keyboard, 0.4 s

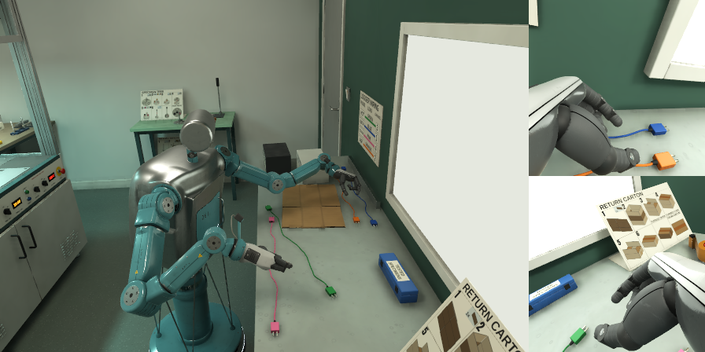R 24 680 930, 64 58 50, 62 0 -79, 21, tips 15 22 125, 15 72 126, 6 43 74. L 374 776 1574, 2 57 -82, -100 0 -3, 22, tips 15 -21 124, 16 -72 125, 6 -43 74. Base. Camera 867, -2 39 92, 100 5 0

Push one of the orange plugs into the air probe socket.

R> x1 L> f27 s43 e1
